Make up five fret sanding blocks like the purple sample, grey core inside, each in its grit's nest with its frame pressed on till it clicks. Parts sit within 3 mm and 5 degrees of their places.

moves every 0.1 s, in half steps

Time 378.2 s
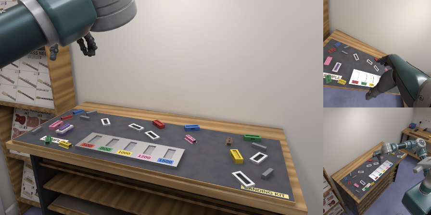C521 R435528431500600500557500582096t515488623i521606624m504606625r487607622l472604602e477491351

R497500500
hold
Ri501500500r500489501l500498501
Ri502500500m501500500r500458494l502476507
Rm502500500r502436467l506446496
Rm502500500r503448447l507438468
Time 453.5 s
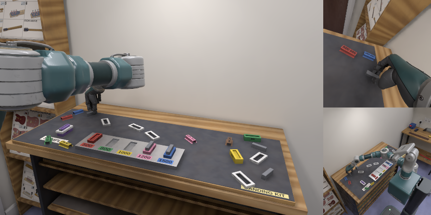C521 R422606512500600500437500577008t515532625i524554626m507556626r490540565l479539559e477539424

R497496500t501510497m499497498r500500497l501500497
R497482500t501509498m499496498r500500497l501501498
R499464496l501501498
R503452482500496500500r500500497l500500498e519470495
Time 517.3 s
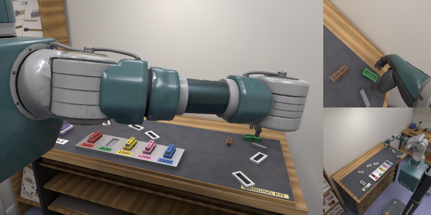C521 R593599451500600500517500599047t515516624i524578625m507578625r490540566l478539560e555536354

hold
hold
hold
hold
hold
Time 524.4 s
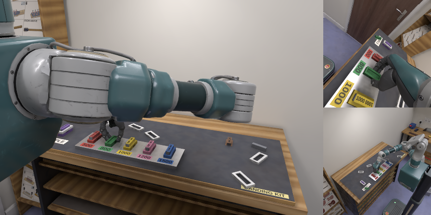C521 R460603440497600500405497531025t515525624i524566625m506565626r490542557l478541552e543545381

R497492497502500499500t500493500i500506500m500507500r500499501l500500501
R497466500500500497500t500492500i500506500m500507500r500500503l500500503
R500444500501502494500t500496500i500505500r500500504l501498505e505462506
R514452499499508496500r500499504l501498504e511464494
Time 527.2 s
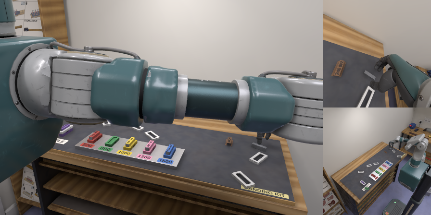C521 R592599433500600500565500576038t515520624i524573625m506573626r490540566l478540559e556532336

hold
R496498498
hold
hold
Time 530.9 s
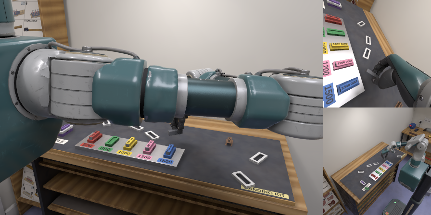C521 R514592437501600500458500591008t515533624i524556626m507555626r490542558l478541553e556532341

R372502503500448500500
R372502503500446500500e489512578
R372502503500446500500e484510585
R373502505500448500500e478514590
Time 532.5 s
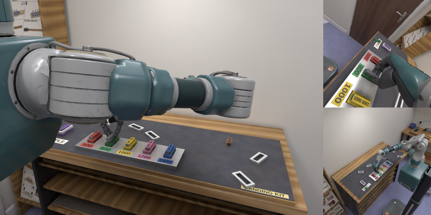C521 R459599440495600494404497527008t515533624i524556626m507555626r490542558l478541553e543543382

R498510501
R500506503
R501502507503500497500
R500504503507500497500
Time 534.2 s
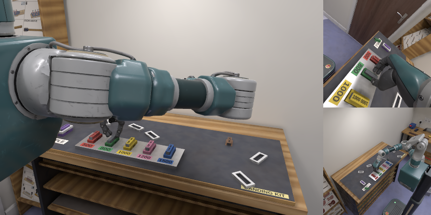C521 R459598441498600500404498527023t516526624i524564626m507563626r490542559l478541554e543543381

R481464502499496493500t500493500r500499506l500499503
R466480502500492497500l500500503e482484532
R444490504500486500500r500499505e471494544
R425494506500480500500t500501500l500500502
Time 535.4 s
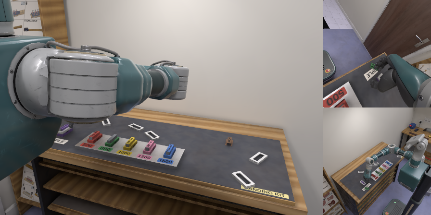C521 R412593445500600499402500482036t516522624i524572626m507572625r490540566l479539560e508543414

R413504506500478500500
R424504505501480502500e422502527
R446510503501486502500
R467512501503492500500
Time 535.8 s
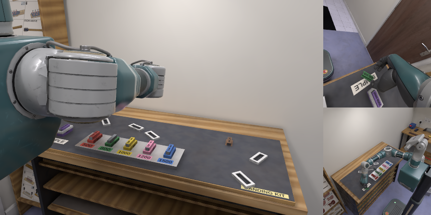C521 R398595447500600500405500470036t516522624i524572626m507572625r490540566l479539560e492544419

R486510499
R496504498500498500500
hold
hold
R499498498
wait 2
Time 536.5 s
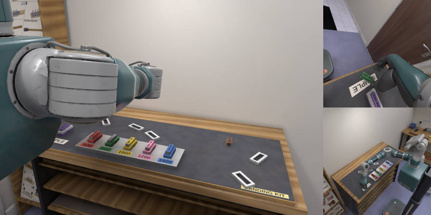C521 R397596447500600500405500468036t516522624i524572626m507572625r490540566l479539560e490545420

R502500499
hold
hold
hold
R497514497t499505500i500494500m500495500
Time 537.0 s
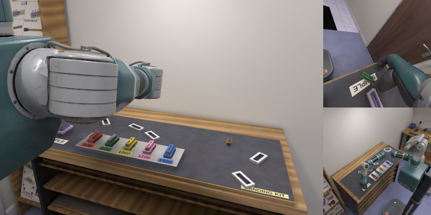C521 R397596447500600500405500468036t516522624i524572626m507572625r490540566l479539560e490545420

R496528495500498500500
R495536497i500494500m500495500
R496534498t500504500i500494500m500495500
R499534498t500504500i500494500m500495500
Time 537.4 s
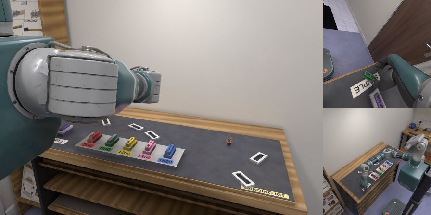C521 R397602446500600500405500467024t515527624i524565626m507566625r490540566l479539560e489549419

R500530500t500504500i500494500m500495500
R500518497t500504500i500494500m500495500
Rt500504500i500494500m500495500
Rt500504500i500493500m500495500
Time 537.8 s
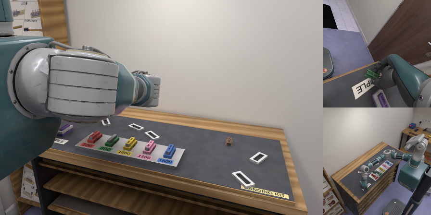C521 R397606446500600500405500468013t515531624i524558626m507560626r490540566l479539560e489551418

R499500498t500499500i500499499m500494500
Rt501504499i499497499m499498499
Rt501510497i499496498m499498498r500500498l500500498
Rr500500497
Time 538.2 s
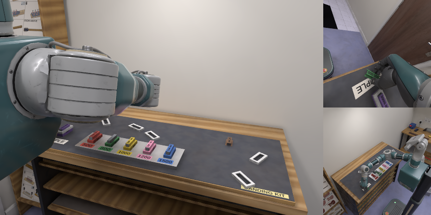C521 R397606446500600500405500468012t515531625i524556626m506558625r490540565l479539559e489551418

Ri499495499m500497499l501500497
Ri499495498r500500497
Rr500500497l501500498
R499502498m500496498l500500498
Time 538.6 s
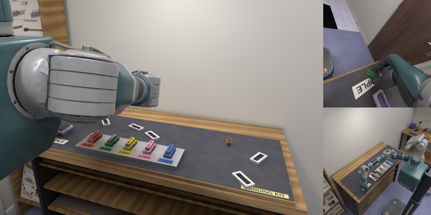C521 R397606446500600500405500468011t515532624i524556626m506558626r491540562l479539556e489551418

Rr500500497l500500498
hold
Rm500497499r499501498l500501498
R500476497
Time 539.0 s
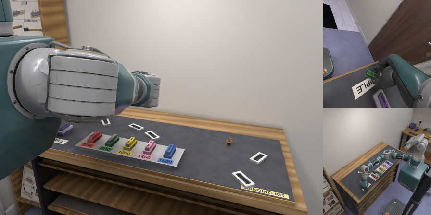C521 R397606446500600500405500468011t515531624i524556626m507558625r490541559l479540554e489551418

R500430497e508462509
R507416497500502500500r500501499l500501499e518452509
R520448496500506500500e528468500
R542482494500514500500
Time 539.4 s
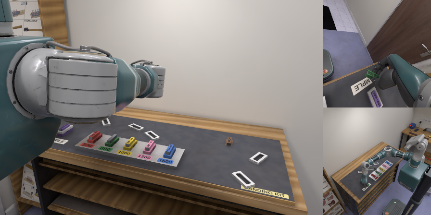C521 R400594446500600500404500470011t515531624i524556626m507558626r490542558l478541552e492544419

R565494491500520500500
R581494489500524500500
R590494487500528500500
R594496489500530500500e592490454
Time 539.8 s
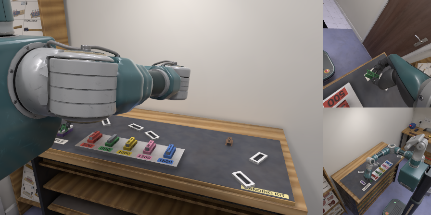C521 R417593444500600500401500489011t515531624i524556626m507558626r490542558l478541552e509543413

R594498489500528500500e591486447
R594500489500528500500
R591500488499528498500
R592502490499530498500
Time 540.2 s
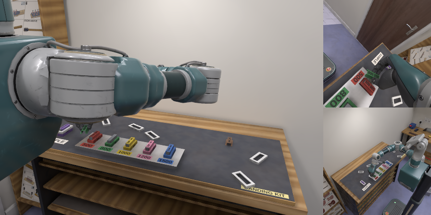C521 R437592442500600500400500509011t515531624i524556626m507558626r490542558l478541552e528541401

R592504490500530500500
R588508488500528500500e563492428
R576508490500524500500
R559510493499518498500
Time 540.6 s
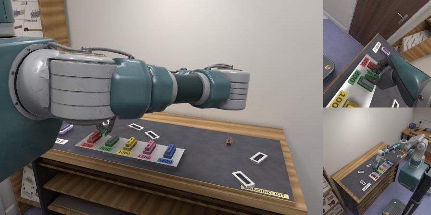C521 R455594440500600500404499528011t515531624i524556626m507558626r490542558l478541552e541539386

R540516496499512498500
R520514496499506498500
R506508498
R499502498
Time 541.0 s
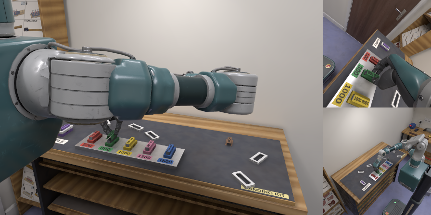C521 R459596440500600500405500532011t515531624i524556626m507558626r490542558l478541552e544540382

hold
hold
R497502500501508502500
R498506501500514503500
R497510500498512501500
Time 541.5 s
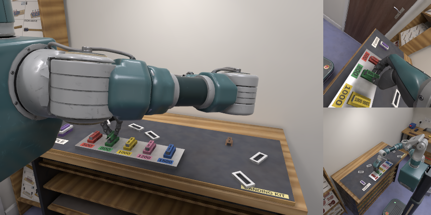C521 R459597440499600500407499537011t515531624i524556626m507558626r490542558l478541552e544541381

R497510500
R497512500
R497512500t502509498m499496498r500501500
R499510498
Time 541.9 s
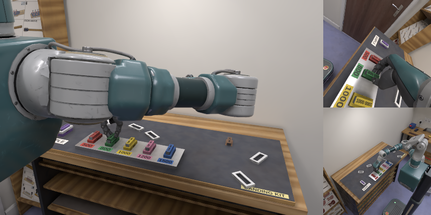C521 R459600440499600499408500539011t515531624i524556626m507558626r490542558l478541552e544542381

R499506498
hold
hold
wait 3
R494498499
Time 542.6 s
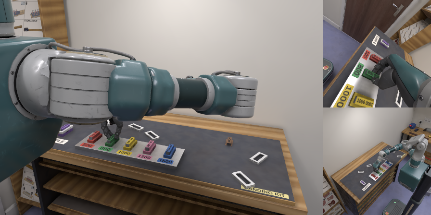C521 R459600440499600499408499539011t515531624i524556626m506558625r490542558l478541552e544542381

hold
hold
hold
Rt501504499i499497499m500498499
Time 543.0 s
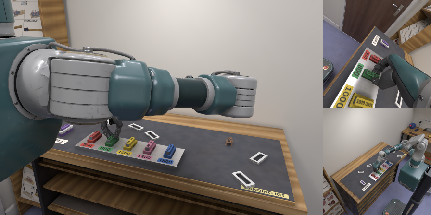C521 R459600440499600499408499539011t515531624i524556626m506558625r490542558l478541552e544542381

Rt499500500i500499500m500499500
Rt500499500i500501500m500501500
R499498498t500499500i500502500m500502500
Rt500498500i500503500m500503500
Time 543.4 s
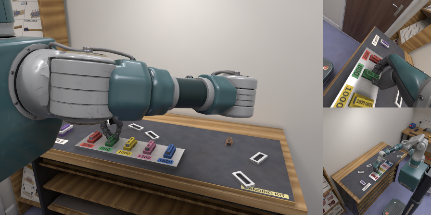C521 R459600440499600499408499539014t515529625i524558626m506560625r490542558l478541552e544542381

R497494500t500497500i500503500m500503500
R496482498t500494500i500510500m500507500r500499502l500499502
R503470500t500497500i500508500r500498504l500498503
R528474513t500499500i499506500m500505500r500498504l500499502
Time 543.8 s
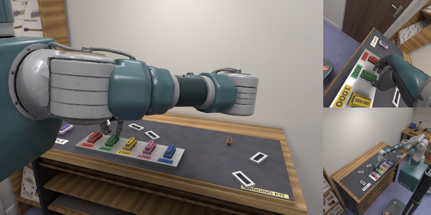C521 R460596440499600499408499539027t515525625i524567626m506566625r490541560l478540555e544541381

R553484524r500498504l501498503
R543492522r500499503l501499503
R516498507r500500502
R497500500500500500500r500500502l500500502e502494499
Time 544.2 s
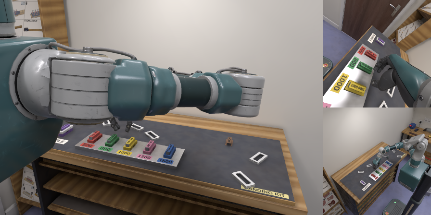C521 R467595444499600499408499539027t515525625i523567626m506568625r490540564l479539558e546540378

hold
Rr500500502l500500501
R499500498r500501501
Rt500496501i500506501m500496498
Rt500485502i498518502m499484486
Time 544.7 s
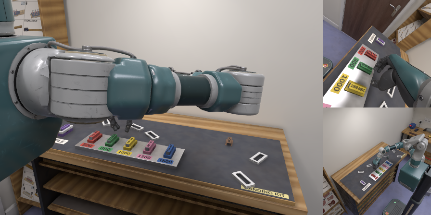C521 R467595444499600499408499539028t515525625i524568626m506567625r490540566l479538559e546539378

Rt500472500i495530500m499479470l500500501
Rt501468497i495531497m500481458
Rt501476496i494521496m501492465
Rm501497483
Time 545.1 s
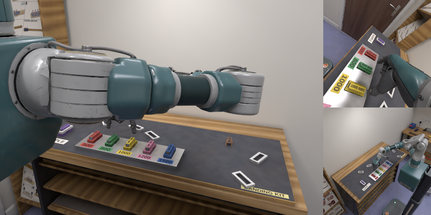C521 R467595444499600499408499539065t515493624i518603625m506543582r490540566l478538560e546539378

Rt500495499m501499494
Ri499500500m500500497
hold
Rm500501498
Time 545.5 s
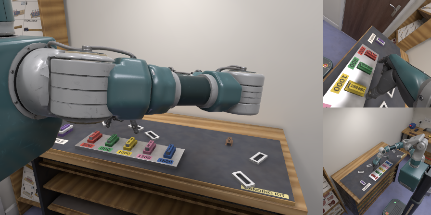C521 R467595444499600499408499539072t515488623i516606624m506543575r490540566l478538560e546539378

R499500498500498500500t500508502i500498501
R505500503502490499500t500514502i500492502
R516500507503480497500t500515500i499489502
R531498516500464497500t500512496i500488501
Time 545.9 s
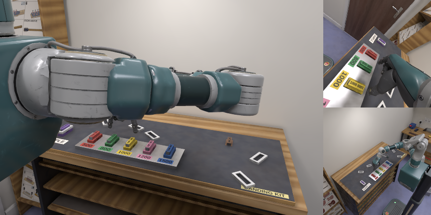C521 R469595445500600500405500532056t515500625i515598626m506544575r490540566l478538560e546539379

R543498522499450498500t500509491i500489495
R550498527500442500500t501512483i500491491
R554500526500438500500i500490484
R555498527500434500500t500505491i501490486
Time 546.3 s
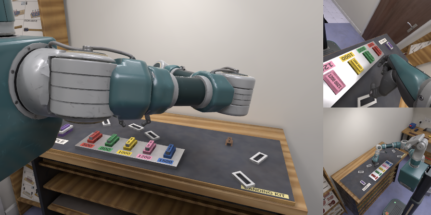C521 R480595450500600500400500494034t517515610i515583617m506544575r490540566l478538560e542541384

R555498527502434499500t499504497i500496493e465492552
R549498525502440499500t500503499i501496497
R542504520500450497500t500502500i500500499m500500499
R530532515500464497500t500503500i500496498m500500497r500500498l501501498
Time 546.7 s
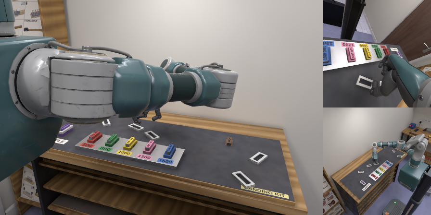C521 R490595455499600500412499453027t516518607i516577608m506544574r490540566l478538560e535540394

R520556509500478497500t500501500i500498500m500499500r499500500l500501500
R507546502499488498500t500502499i500497499m500499500
R500518500t500499500i500500501m500500502r500500501l500500501
Ri500501500
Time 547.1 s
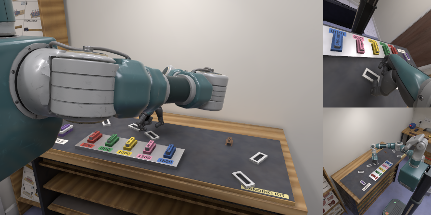C521 R493603457499600500418499443024t516520606i516574607m506543574r490540566l478539559e531544397

Ri500501500
R499502498
R500520500
R500536500
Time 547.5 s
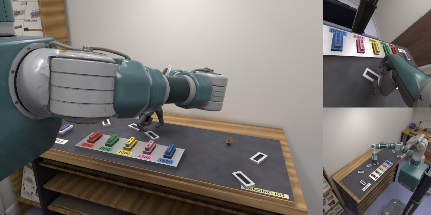C521 R494605457500600500417500444026t516519607i516575607m506544575r490540566l479539560e531544397

R499538498
R497526500e494506502
R496516498502500499500
R496508498
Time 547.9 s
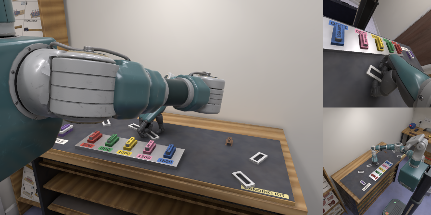C521 R494611457500600500417500444026t516519607i516575607m506544575r490540566l479539560e530547398

hold
hold
hold
Rt501505500i500495501
hold
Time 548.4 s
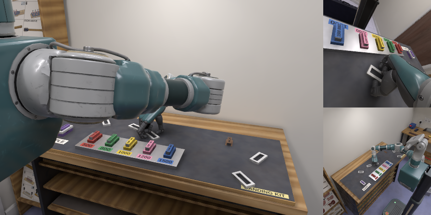C521 R493611457500600500417500444023t516521607i516573608m506544575r490540566l479539560e530547398

hold
Ri501495500
Ri501495500
Rt501502500i501495500
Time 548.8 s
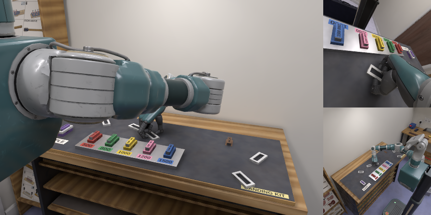C521 R493611457500600500417500444017t517524607i517568608m506544575r490540566l479539560e529547398

Rt500501500i500499500
Rt500501499i500498499m500500499
Rt499502498i500496498m500500497r500500497l500500497
Rl501500497
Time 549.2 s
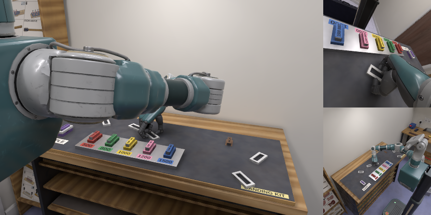C521 R494612457500600500417500444016t517524606i517567607m506544573r490540564l479539558e529547398

Rt500504499i501495499m500500497r500500497
Rm500500497r500500497l501501498
Rm500500497l500500498
Rm500500497r500500497l500500498
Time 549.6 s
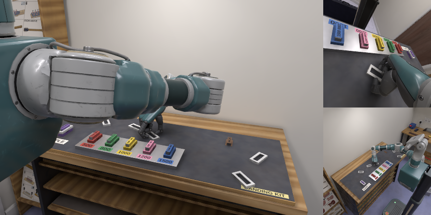C521 R494612457500600500417500444015t517525607i517567608m506544569r490540561l479540555e530547398

Rm500500497r500500497l500500498
R499484498
R499456498m500500497r500501498l500501498
R497438493500506500500
